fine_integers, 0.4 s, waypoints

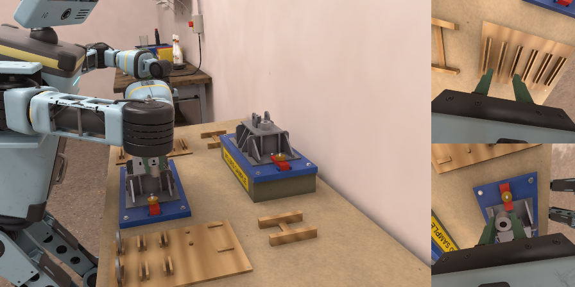R 334 -134 130, 0 -1 -100, -100 0 0, 31. L 427 381 129, -1 -1 -100, -100 -1 1, 43. Base. Camera 303 -1133 536, 20 92 -33, 97 -23 -7
33352,-13416,12983,22153,-22217,63,3051,42651,38133,12871,22213,-22094,-7,4333,0,0,0

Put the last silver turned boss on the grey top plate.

31904,-4905,14283,22183,-22237,29,0,42655,38128,12956,22217,-22098,26,4333,-8,0,0
